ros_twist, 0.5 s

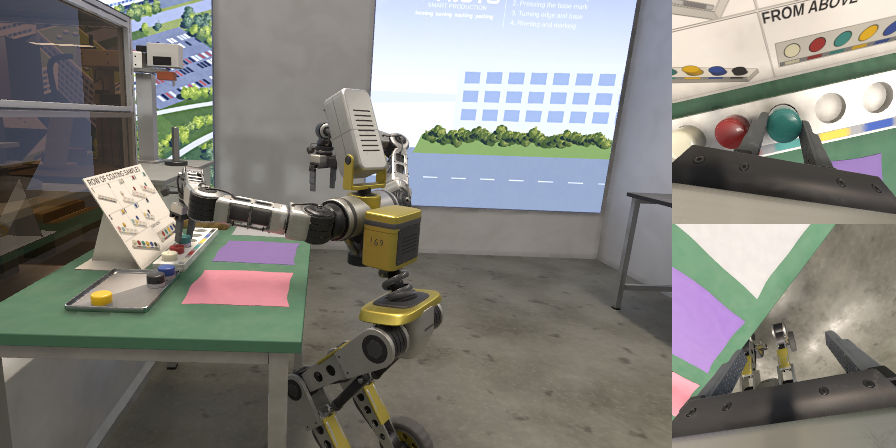R 352 -197 204, 0 0 -100, 0 -100 0, 110. L 556 281 55, 19 5 -98, 22 -98 0, 43. Base. Camera -725 1208 460, 57 -79 -22, -81 -59 5

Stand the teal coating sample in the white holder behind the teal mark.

right_twist: {linear: {x: 0.000, y: 0.000, z: 0.000}, angular: {x: 0.00, y: 0.00, z: 0.00}}
right_gripper: {position: 0.110}
left_twist: {linear: {x: 0.001, y: -0.001, z: -0.027}, angular: {x: 0.00, y: 0.00, z: 0.00}}
left_gripper: {position: 0.033}
cmd_vel: {linear: {x: 0.000, y: 0.000}, angular: {z: 0.000}}
